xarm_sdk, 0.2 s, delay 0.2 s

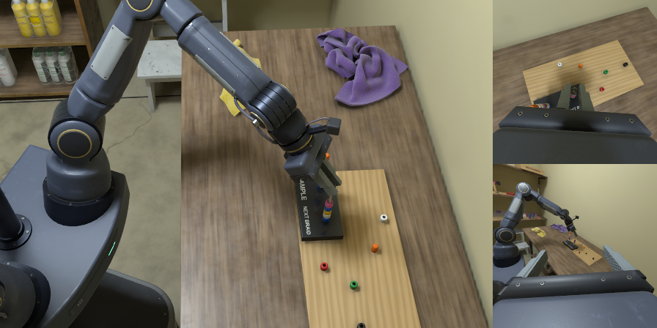R 359 -314 394, 34 93 -14, 92 -29 27, 110. L 606 259 159, 61 -2 -79, -4 -100 0, 15. Base. Camera 691 -465 1176, -21 56 -80, 94 35 0
right.set_servo_cartesian([358.6, -314.5, 394.1, 117.8, -72.4, 133.5])
right.set_gripper_position(850)
left.set_servo_cartesian([606.5, 259.3, 158.5, -179.8, -37.7, -2.4])
left.set_gripper_position(113)
base.move(0.0, 0.0, 0.0)

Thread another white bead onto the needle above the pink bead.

right.set_servo_cartesian([358.8, -314.5, 394.1, 117.8, -72.3, 133.5])
left.set_servo_cartesian([606.0, 259.9, 130.5, -179.8, -37.8, -2.4])
left.set_gripper_position(69)
base.move(-0.1, -0.1, 0.0)
